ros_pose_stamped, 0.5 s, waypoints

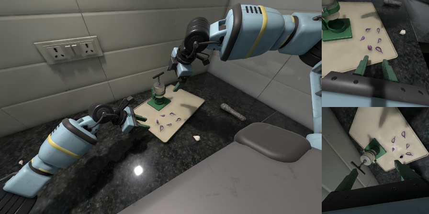R 547 -291 246, 44 6 -90, -88 20 -42, 106. L 490 -118 77, -7 -73 -68, -100 10 -1, 40. Base. Head -27 45. Camera 168 -37 514, 63 -32 -71, -46 -89 0
right_pose: {position: {x: 0.5473, y: -0.2906, z: 0.2458}, orientation: {x: -0.622, y: 0.749, z: -0.121, w: 0.194}}
right_gripper: {position: 0.1056}
left_pose: {position: {x: 0.4898, y: -0.1184, z: 0.0769}, orientation: {x: 0.616, y: -0.680, z: 0.270, w: 0.292}}
left_gripper: {position: 0.0401}
base: {forward: 0.0000, left: 0.0000, turn_left: 0.000}
head: {pan: -0.473, tilt: 0.785}

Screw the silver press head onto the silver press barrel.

finished: true
